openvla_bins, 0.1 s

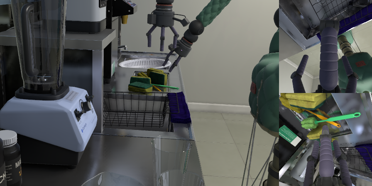R 153 -134 1835, -53 77 36, 83 56 2, 42. L 88 -174 1397, -4 96 28, 7 -28 96, 102. Camera 716, 4 -96 -28

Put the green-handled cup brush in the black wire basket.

127 131 129 126 133 132 106 128 128 128 128 128 128 255
